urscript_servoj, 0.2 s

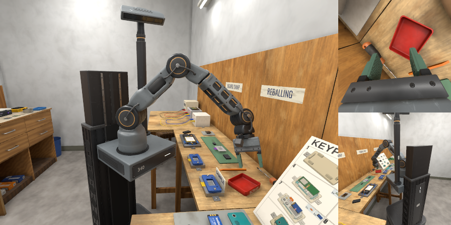R joints -31 38 96 -33 39 -48, 541 218 94, 34 -19 -92, -92 -27 -29, 62. Torso joints 487. Base. Camera 678 -438 434, -64 73 -22, 75 66 1
servoj([-0.5479, 0.6637, 1.6755, -0.5744, 0.6809, -0.8360])
rq_move(88)
set_torso([0.487])
set_base([0.000, 0.000, 0.0000])

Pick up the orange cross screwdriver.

servoj([-0.5304, 0.8006, 1.4814, -0.6559, 0.7146, -1.1228])
set_base([0.000, 0.000, -0.0006])
